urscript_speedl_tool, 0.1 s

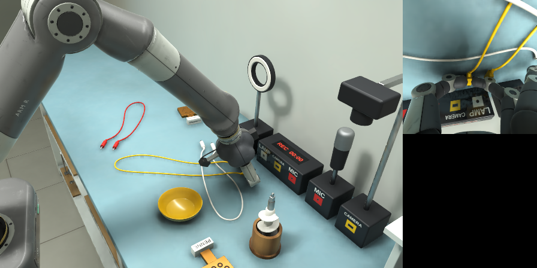R 131 679 785, 34 90 26, -33 -14 93, 6, tips 0 -17 157, 30 122 160, 0 13 159, -30 121 160. Base. Camera 689, 0 57 82, 100 0 0

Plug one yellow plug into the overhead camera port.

speedl(in_tool([0.000, 0.000, 0.000, 0.00, 0.00, 0.00]), a=5)
rq_move(255)
set_thumb([0.000, 0.000, 0.000])
set_index([0.000, -0.036, 0.026])
set_middle([0.000, 0.000, 0.000])
set_ring([0.000, -0.032, 0.018])
set_base([0.000, 0.000, 0.00])
